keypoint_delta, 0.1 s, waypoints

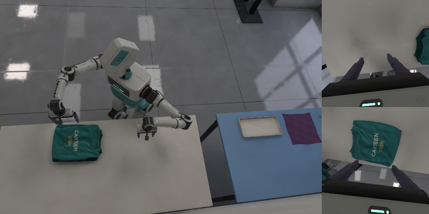R -468 1484 566, 0 100 0, -99 0 -13, 128. L 76 1513 498, 0 100 0, -99 0 -12, 90. Base. Camera 2587, 11 90 43, 99 -12 0

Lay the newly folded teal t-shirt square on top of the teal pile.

done
